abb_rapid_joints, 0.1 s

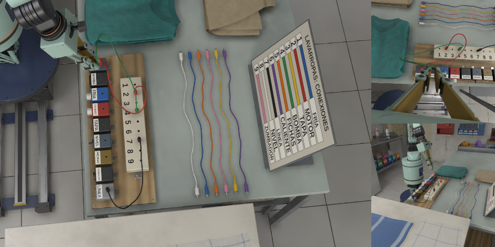R joints 53 18 126 34 26 -77, 481 -451 171, 34 -3 -94, -9 -100 0, 11. Torso joints 13. Base. Camera 644 -1233 1686, 7 33 -94, 99 -11 4
MoveAbsJ [52.6,18.1,126.3,34.4,26.0,-77.1], vmax, fine, tool0;
g_MoveTo 11.3;
Set_torso [13.2];
Set_base [0.0,0.0,0.0];

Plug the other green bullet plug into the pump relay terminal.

MoveAbsJ [52.6,20.6,128.0,40.2,22.7,-83.4], vmax, fine, tool0;
g_MoveTo 0.3;
Set_base [0.0,-0.1,0.0];
